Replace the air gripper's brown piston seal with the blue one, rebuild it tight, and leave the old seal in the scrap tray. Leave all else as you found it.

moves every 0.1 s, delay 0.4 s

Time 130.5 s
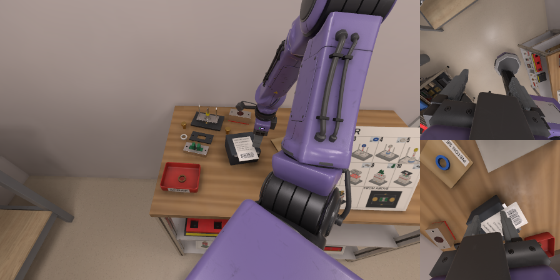C549 R550642369499600499474499403046e546517324 L365542202500600500564500577094e447504200 E450549

R551533520
R534540513
R519538507
R508526502
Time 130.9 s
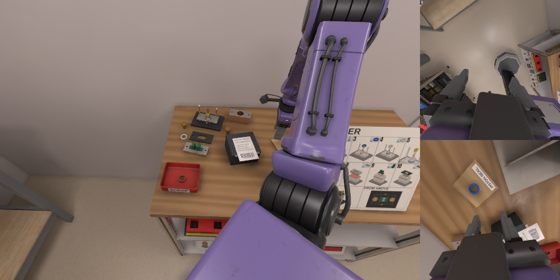C549 R572642378499600499474499403046e549523329 L365542202500600500564500577094e447504200 E450549

hold
hold
hold
hold
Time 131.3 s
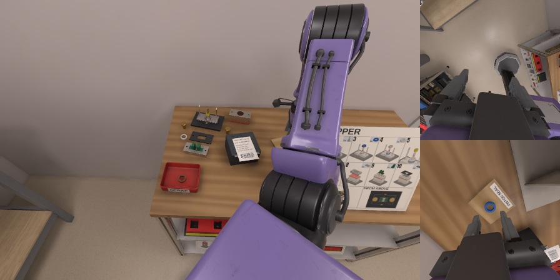C549 R585652383500600499474499403046e555535337 L365543202500600500564500577094e447504199 E450549

hold
hold
hold
hold
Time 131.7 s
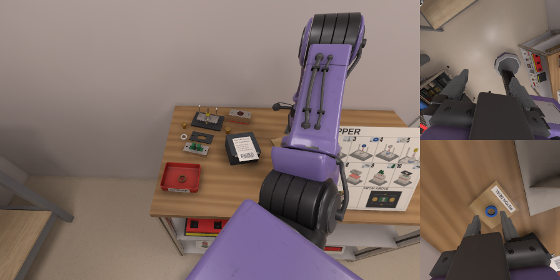C549 R586656384500600499474500403046e556537338 L365543202500600500564500577094e448504200 E450549

R499511498
R499522497
R499526497
R499522499
R500513500
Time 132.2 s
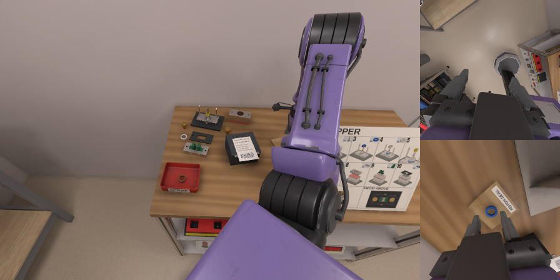C549 R586656383500600500474500403046e556537338 L365543202500600500564500577094e447504200 E450549

hold
hold
hold
hold
